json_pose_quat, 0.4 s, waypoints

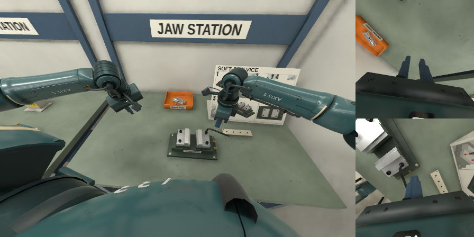R 484 -18 131, 0 0 -100, 100 -6 0, 0. L 405 340 174, 36 11 -93, -76 61 -22, 24. Base. Head 20 46. Camera 105 28 520, 65 24 -72, 35 -94 0
{"right": {"position": [0.484, -0.018, 0.131], "rotation": [0.001, -0.727, -0.687, -0.002], "gripper": 0.000}, "left": {"position": [0.405, 0.340, 0.174], "rotation": [0.189, -0.443, 0.876, -0.032], "gripper": 0.024}, "base": [0.000, 0.000, 0.000], "head": [0.353, 0.803]}

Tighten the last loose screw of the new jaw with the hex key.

{"right": {"position": [0.453, -0.019, 0.111], "rotation": [0.002, -0.758, -0.653, -0.001]}, "left": {"position": [0.405, 0.339, 0.173], "rotation": [0.189, -0.441, 0.877, -0.031]}}
